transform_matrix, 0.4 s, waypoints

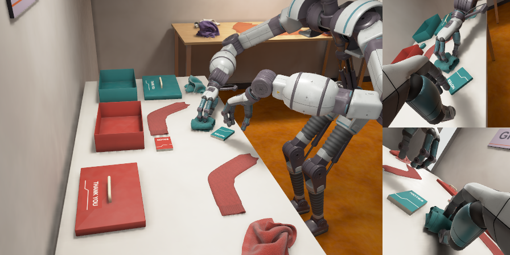R 699 -8 30, 34 35 -87, 60 63 49, 26, tips 22 37 151, 30 82 154, 6 86 154. L 640 210 102, 1 -1 -100, -46 89 -1, 41, tips 21 -28 154, 30 -88 155, 6 -89 155. Base. Camera 1267 1401 789, -29 -83 -47, -95 32 2
right matrix: -0.722 0.604 0.337 0.699 0.692 0.630 0.353 -0.008 0.000 0.488 -0.873 0.030; gripper: 0.026; thumb: 0.022 0.037 0.151; index: 0.030 0.082 0.154; middle: 0.006 0.086 0.154
left matrix: -0.886 -0.464 0.007 0.640 -0.464 0.886 -0.005 0.210 -0.004 -0.008 -1.000 0.102; gripper: 0.041; thumb: 0.021 -0.028 0.154; index: 0.030 -0.088 0.155; middle: 0.006 -0.089 0.155
base: 0.000 0.000 0.000

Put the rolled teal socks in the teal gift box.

right matrix: -0.722 0.585 0.368 0.701 0.691 0.612 0.385 -0.006 0.000 0.532 -0.846 0.029; gripper: 0.004; thumb: 0.022 0.043 0.150; index: 0.030 0.076 0.153; middle: 0.006 0.080 0.153
left matrix: -0.886 -0.463 0.007 0.640 -0.463 0.886 -0.005 0.210 -0.004 -0.008 -1.000 0.102
